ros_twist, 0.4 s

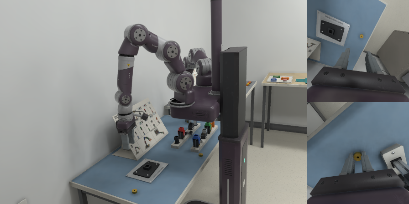R 318 -488 16, -1 1 -100, -93 37 1, 23. L 234 413 250, 0 -1 -100, -20 98 -1, 48. Base. Camera -429 1262 762, 50 -82 -29, -87 -49 -8

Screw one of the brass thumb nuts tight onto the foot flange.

right_twist: {linear: {x: -0.003, y: 0.071, z: 0.073}, angular: {x: -0.02, y: 0.00, z: 0.34}}
right_gripper: {position: 0.006}
left_twist: {linear: {x: 0.000, y: 0.000, z: 0.000}, angular: {x: 0.00, y: 0.00, z: 0.00}}
left_gripper: {position: 0.048}
cmd_vel: {linear: {x: 0.000, y: 0.000}, angular: {z: 0.000}}
